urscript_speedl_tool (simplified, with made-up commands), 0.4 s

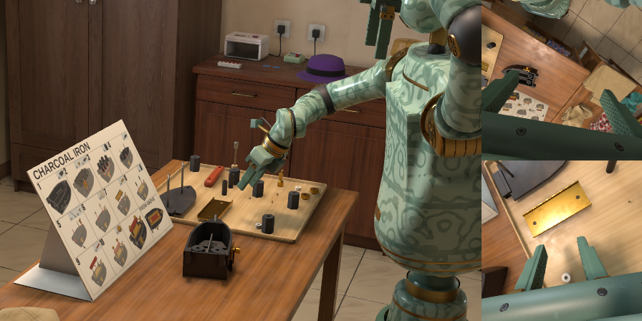R 64 748 1939, -46 87 20, 54 9 83, 41. L 270 283 1485, -4 100 1, 0 1 -100, 110. Base. Camera 1635, 2 33 94, 100 -6 0

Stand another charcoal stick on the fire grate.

right: speedl(in_tool([0.088, 0.250, 0.046, -0.32, 0.02, 0.31]), a=5)
right: rq_move(159)
left: speedl(in_tool([0.000, 0.000, 0.000, 0.00, 0.00, 0.00]), a=5)
left: rq_move(0)
set_base([0.000, 0.000, 0.000])
